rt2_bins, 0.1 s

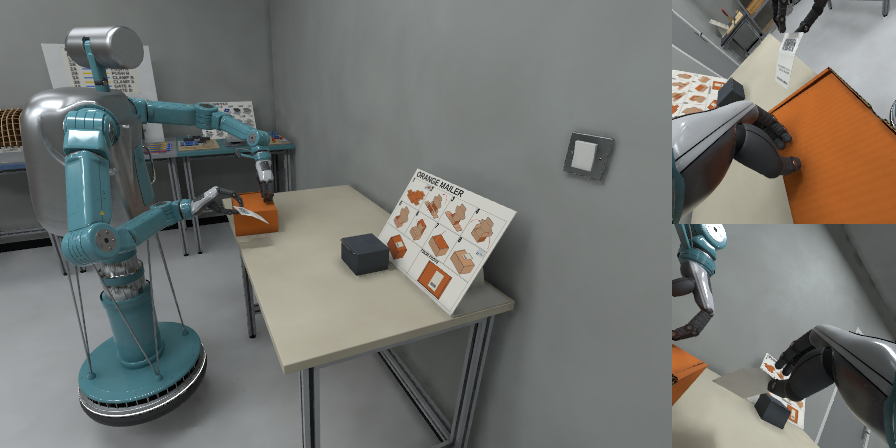R 419 -194 931, 88 -4 -47, 47 -12 88, 18, tips 15 29 125, 21 62 125, 4 62 126. L 538 4 887, -1 13 -99, -14 98 13, 25, tips 15 -27 125, 21 -68 125, 4 -66 125. Base. Camera 342 -1381 1366, 31 87 -40, 94 -33 1

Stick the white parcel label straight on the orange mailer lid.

0 128 128 128 128 128 128 206 128 128 128 128 128 128 128 128 128 128 128 128 128 128 128 189 128 128 128 128 129 128 128 128 128 128 128 128
